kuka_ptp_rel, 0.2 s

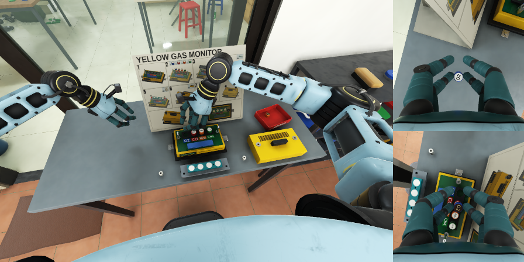R joints 72 40 -74 103 95 -77 46, 443 -46 118, -10 44 -89, 97 23 0, 16, tips 19 -16 131, 19 16 131, -19 16 132, -19 -17 132. L joints 80 54 -86 93 -80 64 -129, 537 179 96, 13 -44 -89, -96 -28 0, 14, tips 19 15 131, 19 -15 131, -19 -17 132, -19 17 132. Torso joints 683. Base. Head -11 56. Camera 124 -12 551, 55 -11 -83, -19 -98 0

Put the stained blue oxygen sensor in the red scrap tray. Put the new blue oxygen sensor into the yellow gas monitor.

R: PTP_REL {A1 -0.56, A2 9.44, A3 0.83, A4 4.79, A5 -0.20, A6 2.88, A7 6.05}
R: GRIP(14.7)
R: SET_ring({ring_x 0.0, ring_y 1.3, ring_z -0.5})
L: PTP_REL {A1 2.69, A2 -3.11, A3 -0.18, A4 3.01, A5 0.16, A6 1.73, A7 3.96}
L: GRIP(14.8)
L: SET_ring({ring_x 0.0, ring_y -0.9, ring_z -0.9})
SET_torso({t1 2.1})
